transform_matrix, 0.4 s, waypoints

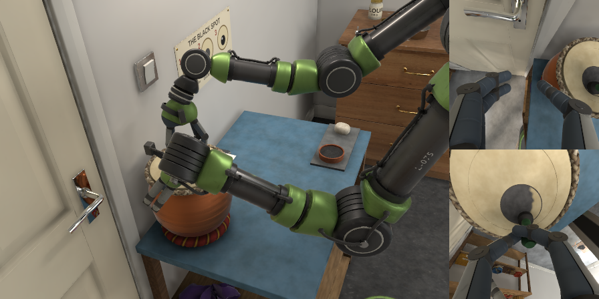R 677 104 1031, -19 12 -97, -72 -69 5, 0, tips 0 -10 142, 12 -8 136, -12 21 146. L 650 288 1052, 57 1 -82, 2 -100 0, 40, tips 0 29 145, 12 -28 147, -12 -28 147. Base. Camera 165 861 1684, 39 -72 -58, -90 -42 -8
right matrix: 0.664 -0.723 -0.192 0.677 -0.714 -0.689 0.124 0.104 -0.222 0.055 -0.973 1.031; gripper: 0.000; thumb: 0.000 -0.010 0.142; index: 0.012 -0.008 0.136; middle: -0.012 0.021 0.146
left matrix: 0.819 0.022 0.573 0.650 0.018 -1.000 0.013 0.288 0.573 0.000 -0.820 1.052; gripper: 0.040; thumb: 0.000 0.029 0.145; index: 0.012 -0.028 0.147; middle: -0.012 -0.028 0.147
base: 0.000 0.000 0.000

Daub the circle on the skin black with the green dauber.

right matrix: 0.663 -0.723 -0.194 0.686 -0.714 -0.689 0.123 0.070 -0.223 0.057 -0.973 1.030; thumb: 0.000 0.018 0.125; index: 0.012 -0.020 0.126; middle: -0.012 -0.026 0.114
left matrix: 0.819 0.023 0.573 0.650 0.018 -1.000 0.014 0.288 0.573 -0.002 -0.819 1.052; thumb: 0.000 0.029 0.146
